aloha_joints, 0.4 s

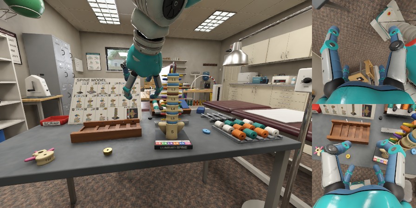R joints 126 53 -110 128 -119 71 73, 493 -156 231, 73 -10 -67, -57 -63 -53, 78, tips 0 -45 123, 45 0 123, 0 46 124, -45 0 123. L joints 97 76 -56 119 -62 104 -20, 361 259 307, 0 0 -100, 0 -100 0, 126, tips 0 73 123, 73 0 123, 0 -73 123, -73 0 123. Torso joints 342. Base. Head -27 11. Camera 161 -42 247, 88 -44 -19, -45 -89 0
[1.688, 1.332, -0.979, 2.076, -1.085, 1.823, -0.351, 1.00, 0.000, 0.073, 0.123, 0.073, 0.000, 0.123, 0.000, -0.073, 0.123, -0.073, 0.000, 0.123, 2.190, 0.919, -1.913, 2.232, -2.082, 1.247, 1.269, 0.62, 0.000, -0.045, 0.123, 0.045, 0.000, 0.123, 0.000, 0.046, 0.124, -0.045, 0.000, 0.123, 0.342, 0.000, 0.000, 0.000, -0.466, 0.193]

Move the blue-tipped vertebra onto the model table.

[1.688, 1.331, -0.980, 2.077, -1.085, 1.822, -0.350, 1.00, 0.000, 0.073, 0.123, 0.073, 0.000, 0.123, 0.000, -0.073, 0.123, -0.073, 0.000, 0.123, 2.306, 1.141, -1.954, 2.356, -1.930, 1.375, 1.287, 0.62, 0.000, -0.045, 0.123, 0.045, 0.000, 0.123, 0.000, 0.046, 0.124, -0.045, 0.000, 0.123, 0.342, 0.000, 0.000, 0.000, -0.466, 0.195]
